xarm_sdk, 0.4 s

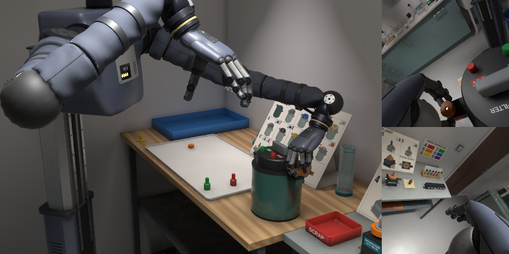R 448 -278 1361, 0 0 -100, 100 0 0, 96, tips 15 -12 123, 21 106 124, 4 106 125, -13 107 122, -28 104 102. L 586 169 1036, 1 0 -100, 61 79 0, 26, tips 12 -26 124, 24 -68 126, 5 -66 125, -10 -42 56, -22 -41 51. Base. Camera 666 -1116 1578, -29 91 -31, 95 31 -1
right.set_servo_cartesian([448.1, -278.4, 1361.4, 180.0, 0.0, 90.0])
right.set_gripper_position(850)
right.move_thumb(14.9, -12.0, 123.1)
right.move_index(21.1, 105.6, 124.2)
right.move_middle(3.9, 106.3, 125.3)
right.move_ring(-12.5, 106.7, 121.6)
right.move_little(-28.1, 104.4, 102.2)
left.set_servo_cartesian([585.8, 169.5, 1035.8, 179.7, 0.3, 142.5])
left.set_gripper_position(229)
left.move_thumb(12.4, -26.1, 124.2)
left.move_index(24.1, -68.0, 125.9)
left.move_middle(5.4, -65.9, 124.8)
left.move_ring(-10.1, -42.3, 56.1)
left.move_little(-21.8, -41.4, 51.4)
base.move(0.0, 0.0, 0.0)

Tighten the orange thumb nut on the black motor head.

right.set_servo_cartesian([447.9, -278.2, 1361.5, 180.0, 0.0, 90.0])
left.set_servo_cartesian([584.7, 170.6, 1035.6, 179.9, -0.1, 142.0])
left.set_gripper_position(295)
left.move_thumb(13.8, -23.1, 124.2)
left.move_index(24.1, -71.5, 125.4)
left.move_middle(6.5, -72.2, 124.8)
left.move_ring(-10.1, -42.0, 62.3)
left.move_little(-20.8, -39.5, 57.4)
